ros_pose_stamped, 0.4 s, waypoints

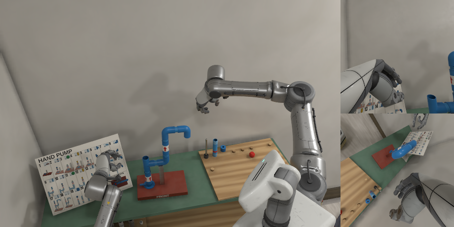R 706 -376 417, 15 -62 -77, 48 73 -49, 38, tips 14 23 134, 25 78 135, 7 78 135, -11 43 71. L 795 120 303, 33 -69 -65, -81 15 -57, 22, tips 15 -32 134, 25 -70 136, 6 -69 135, -11 -44 71. Base. Camera -209 504 1300, 67 -46 -58, -60 -80 -6
right_pose: {position: {x: 0.7057, y: -0.3761, z: 0.4168}, orientation: {x: 0.211, y: 0.918, z: -0.302, w: 0.149}}
right_gripper: {position: 0.0385}
right_thumb: {thumb_x: 0.0141, thumb_y: 0.0232, thumb_z: 0.1341}
right_index: {index_x: 0.0254, index_y: 0.0780, index_z: 0.1353}
right_middle: {middle_x: 0.0066, middle_y: 0.0777, middle_z: 0.1349}
right_ring: {ring_x: -0.0107, ring_y: 0.0435, ring_z: 0.0714}
left_pose: {position: {x: 0.7949, y: 0.1196, z: 0.3028}, orientation: {x: 0.501, y: -0.756, z: 0.416, w: 0.059}}
left_gripper: {position: 0.0217}
left_thumb: {thumb_x: 0.0154, thumb_y: -0.0316, thumb_z: 0.1341}
left_index: {index_x: 0.0254, index_y: -0.0698, index_z: 0.1357}
left_middle: {middle_x: 0.0064, middle_y: -0.0692, middle_z: 0.1349}
left_ring: {ring_x: -0.0107, ring_y: -0.0437, ring_z: 0.0714}
base: {forward: 0.0000, left: 0.0000, turn_left: 0.000}

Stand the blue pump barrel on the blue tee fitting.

right_pose: {position: {x: 0.7322, y: -0.4247, z: 0.3355}, orientation: {x: 0.390, y: 0.899, z: -0.178, w: 0.083}}
right_gripper: {position: 0.0382}
right_thumb: {thumb_x: 0.0141, thumb_y: 0.0230, thumb_z: 0.1339}
right_index: {index_x: 0.0254, index_y: 0.0781, index_z: 0.1353}
right_middle: {middle_x: 0.0066, middle_y: 0.0780, middle_z: 0.1348}
right_ring: {ring_x: -0.0107, ring_y: 0.0435, ring_z: 0.0711}
left_pose: {position: {x: 0.7950, y: 0.1196, z: 0.3026}, orientation: {x: 0.501, y: -0.756, z: 0.417, w: 0.060}}
left_gripper: {position: 0.0216}
left_thumb: {thumb_x: 0.0157, thumb_y: -0.0314, thumb_z: 0.1341}
left_ring: {ring_x: -0.0107, ring_y: -0.0437, ring_z: 0.0715}
